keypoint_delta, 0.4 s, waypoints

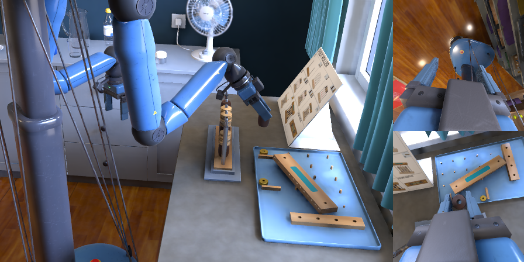R 250 623 1315, 65 76 -4, -6 0 -100, 36. L -273 767 1575, 0 100 0, 68 0 -73, 94. Base. Camera 832, 2 47 88, 100 -4 0

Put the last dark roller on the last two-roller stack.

R381468523500500490501500509 B500500500
